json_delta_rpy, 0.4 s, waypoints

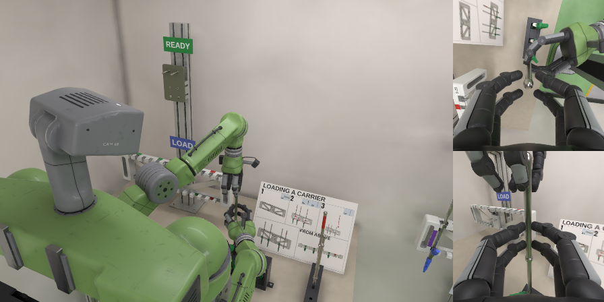R 610 -83 322, 85 53 1, 53 -85 1, 5, tips 18 -10 146, 18 11 146, -18 11 146, -18 -10 146. L 611 -64 407, 0 0 -100, -99 -14 0, 19, tips 19 18 146, 18 -18 147, -18 -17 146, -18 17 146. Base. Camera -274 -407 1056, 82 34 -46, 39 -92 2

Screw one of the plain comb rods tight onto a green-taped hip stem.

{"right": {"position": {"x": 0.3, "y": -0.2, "z": -0.8}, "rotation": {"roll": -0.1, "pitch": 0.1, "yaw": 0.0}, "grip": 0.00, "thumb": {"thumb_x": 0.0, "thumb_y": 13.5, "thumb_z": -6.4}, "index": {"index_x": 0.0, "index_y": -19.9, "index_z": -9.4}, "middle": {"middle_x": 0.0, "middle_y": -18.4, "middle_z": -8.8}, "ring": {"ring_x": 0.0, "ring_y": 18.6, "ring_z": -9.1}}, "left": {"position": {"x": -13.3, "y": -8.3, "z": -0.8}, "rotation": {"roll": 0.0, "pitch": 0.0, "yaw": 50.8}, "thumb": {"thumb_x": 0.0, "thumb_y": 0.1, "thumb_z": 0.0}, "index": {"index_x": 0.0, "index_y": 0.1, "index_z": 0.0}, "middle": {"middle_x": 0.0, "middle_y": 0.7, "middle_z": -0.6}, "ring": {"ring_x": 0.0, "ring_y": 0.3, "ring_z": -0.1}}}
